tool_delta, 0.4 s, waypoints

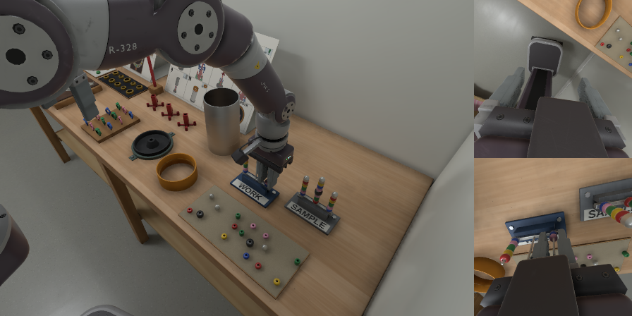R 71 530 463, 0 100 0, 75 0 -67, 19. L -321 299 449, 0 100 0, 93 0 -37, 94. Base. Camera 592, -1 70 71, 100 1 0

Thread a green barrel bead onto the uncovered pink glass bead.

R475501489500500497500 L500500500 B500500500
